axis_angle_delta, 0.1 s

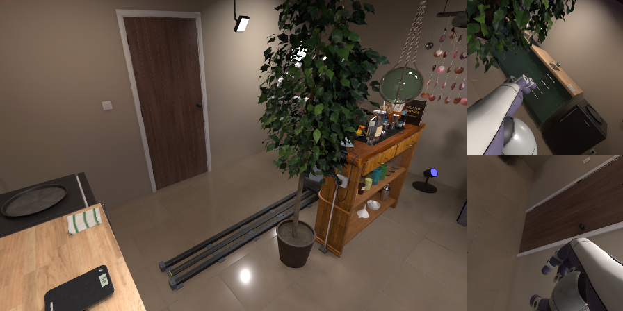R 550 -145 1253, 12 -27 -96, 92 40 0, 20, tips 15 22 124, 15 72 126, 6 43 74, -10 41 65, -21 39 59. L 696 503 1251, 93 29 -20, 30 -95 -1, 96, tips 15 36 107, 21 -129 107, 4 -130 108, -12 -131 105, -31 -125 84. Base. Camera 666 2735 1801, 14 -89 -44, -99 -14 -2

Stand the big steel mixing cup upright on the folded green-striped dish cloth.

right position: -0.2 -0.1 0.1; rotation: 0.61 -0.79 0.08 0.2; gripper: 2.1; thumb: -0.1 0.0 0.0; index: 0.0 0.0 0.0; middle: 0.0 0.0 0.0; ring: 0.0 0.0 0.0; little: 0.1 0.0 -0.1
left position: -0.2 -0.1 0.2; rotation: 0.54 -0.81 0.22 0.1; thumb: 0.0 0.0 0.0; index: 0.0 0.0 0.0; middle: 0.0 0.0 0.0; ring: 0.0 0.0 0.0; little: 0.0 -0.1 -0.1
base: -4.2 -4.3 1.6
